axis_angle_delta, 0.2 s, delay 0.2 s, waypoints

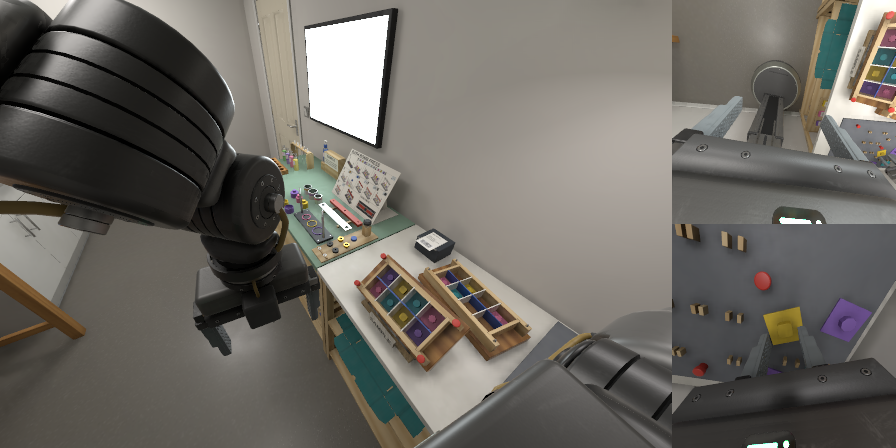R -66 -794 908, 0 1 -100, 54 -84 -1, 38. L 315 -20 1285, 0 0 -100, 0 -100 0, 110. Base. Camera 129 -36 1587, 73 -32 -60, -40 -91 0

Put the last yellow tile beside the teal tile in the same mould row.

right position: 0.2 0.0 -0.2; rotation: -0.63 0.34 -0.70 0.6
left position: 0.1 0.0 0.0
base: 0.0 0.0 0.0
